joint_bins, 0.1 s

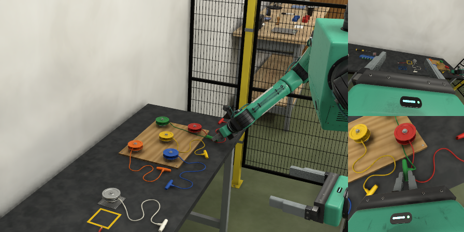R joints 2 57 -46 102 -9 -58 -83, 474 -459 35, 59 -37 -71, -52 -85 1, 13. L joints -39 32 80 112 -52 72 -51, 283 621 503, 91 -40 -7, -40 -91 7, 110. Torso joints 885. Base. Camera 406 1415 1020, 13 -90 -42, -99 -15 2

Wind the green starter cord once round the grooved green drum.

128 127 128 126 126 129 129 0 128 128 128 128 128 128 128 255 128 128 128 128
